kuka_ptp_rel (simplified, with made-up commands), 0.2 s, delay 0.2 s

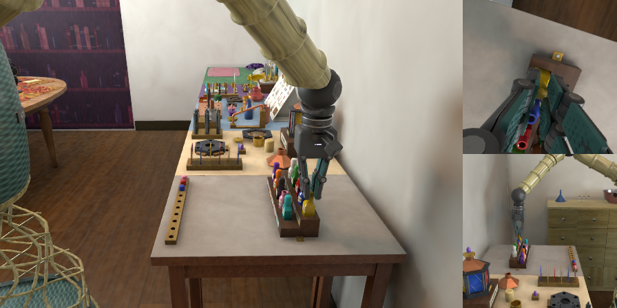R joints 127 30 24 90 -50 -52 -46, 822 -320 119, 1 -2 -100, -95 30 -1, 12. Torso joints 461. Camera 431 -911 494, 29 87 -39, 95 -32 0

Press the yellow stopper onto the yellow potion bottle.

PTP_REL {A1 1.60, A2 0.12, A3 -0.07, A4 0.57, A5 0.40, A6 -0.92, A7 -0.06}
GRIP(0.0)
